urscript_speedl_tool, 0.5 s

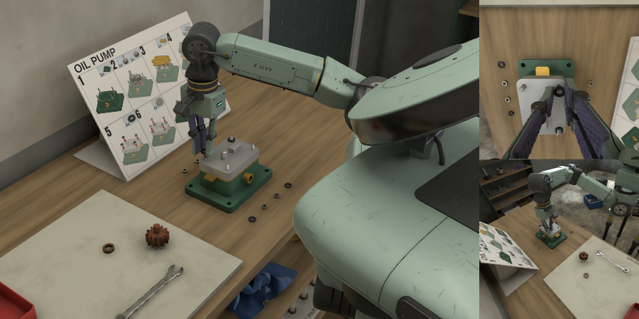R -71 723 1086, 0 100 0, -81 0 58, 16. Base. Camera 848, 1 57 82, 100 -1 0

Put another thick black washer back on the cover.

speedl(in_tool([0.001, -0.003, 0.020, 0.00, 0.00, 0.00]), a=5)
rq_move(255)
set_base([0.000, 0.000, 0.000])
